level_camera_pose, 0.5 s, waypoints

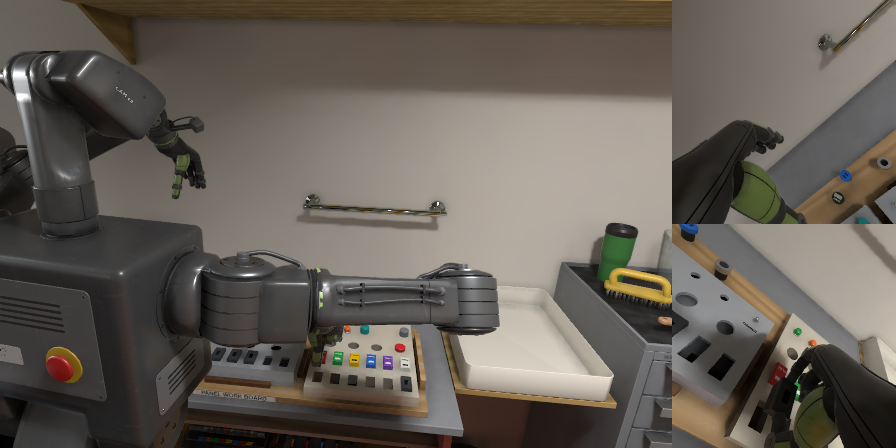R -23 589 816, 0 100 0, 10 0 99, 23, tips 17 21 107, 17 73 107, 6 45 62, -10 43 56, -22 42 51. L -365 254 1027, 0 100 0, -22 0 -98, 96, tips 15 12 123, 21 -106 124, 4 -106 125, -13 -107 122, -28 -104 102. Base. Camera 681, 1 31 95, 100 -3 0
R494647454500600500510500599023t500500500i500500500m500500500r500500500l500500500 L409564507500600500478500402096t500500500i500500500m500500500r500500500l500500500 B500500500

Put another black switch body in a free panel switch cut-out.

R466648460500600500510500600007t501506499i501492498l501499501
